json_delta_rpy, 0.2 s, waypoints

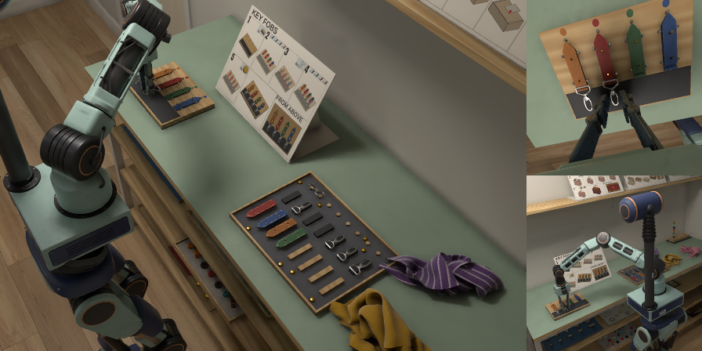R 408 464 895, -1 0 -100, 3 -100 0, 25. Base. Camera -196 -1124 2211, 38 58 -72, 83 -55 0

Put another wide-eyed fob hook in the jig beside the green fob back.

{"arm": {"position": {"x": 0.0, "y": 0.0, "z": 4.0}, "rotation": {"roll": -0.2, "pitch": 0.0, "yaw": 0.0}, "grip": 0.47}, "base": {"forward": 0.0, "left": 0.3, "turn_left": 0.0}}
